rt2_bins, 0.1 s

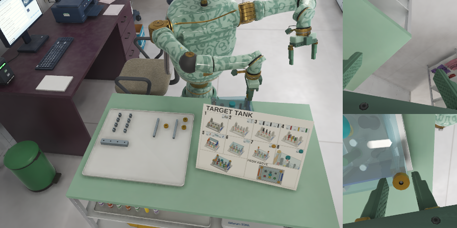R 457 97 113, 2 0 -100, -95 31 -2, 36. L 428 378 232, 38 0 -92, 0 100 0, 110. Base. Camera 1312 -477 1056, -67 13 -73, 28 96 -8

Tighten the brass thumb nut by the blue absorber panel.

0 128 128 128 128 129 170 170 128 128 128 128 128 128 0 128 128 128
